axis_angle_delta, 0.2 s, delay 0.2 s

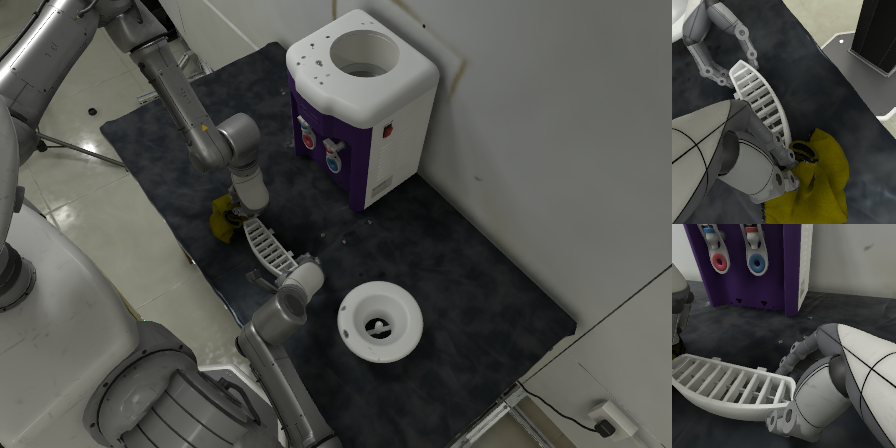R 442 -25 30, 11 56 -82, 98 -19 0, 39, tips 14 22 134, 25 77 136, 7 78 136, -12 71 131. L 475 169 69, 0 49 -87, 17 86 48, 0, tips 16 -36 135, 25 -51 135, 8 -54 136, -11 -51 131. Base. Camera 100 -424 1088, 41 32 -85, 64 -77 1

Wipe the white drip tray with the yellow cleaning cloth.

right position: 0.0 0.0 0.0; gripper: 2.4; thumb: -0.2 1.8 -0.4; index: -0.1 -1.0 -0.2; middle: 0.0 -0.7 -0.2; ring: 0.0 0.0 0.0
left position: -0.8 -2.6 -0.1; rotation: 1.00 0.03 -0.01 0.8; thumb: 0.5 -3.9 -1.8; index: -0.7 1.8 -1.0; middle: -0.3 1.3 -0.7; ring: 0.0 0.0 0.1
base: 0.0 0.0 0.0
